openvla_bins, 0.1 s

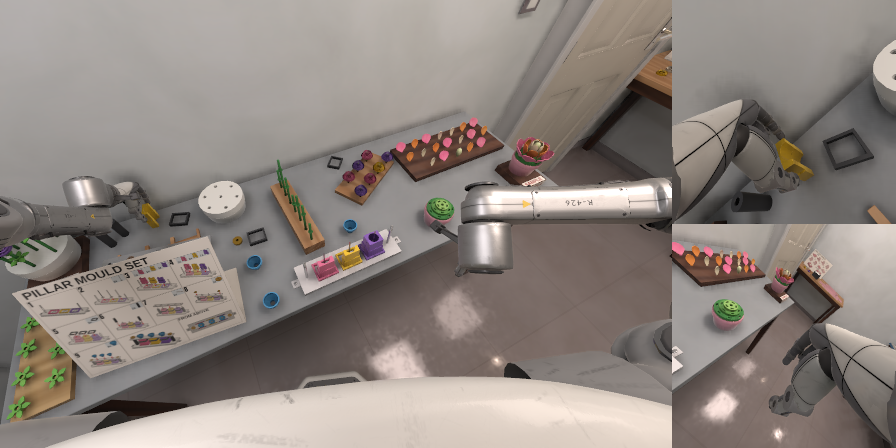R 314 92 647, 0 57 82, 81 -49 33, 36, tips 13 15 134, 16 86 136, 7 47 80, -11 43 71. L -628 -48 902, 0 57 82, 28 79 -54, 38, tips 12 -13 134, 16 -88 135, 7 -47 80, -11 -43 71. Base. Head -6 55. Camera 785, 0 -57 -82

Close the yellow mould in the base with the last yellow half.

128 128 128 128 128 128 88 128 128 128 128 128 128 128 128 128 128 128 128 128 128 128 128 128 128 84 129 125 128 128 130 128 128 128 128 128 128 128 128 128 128 128 128
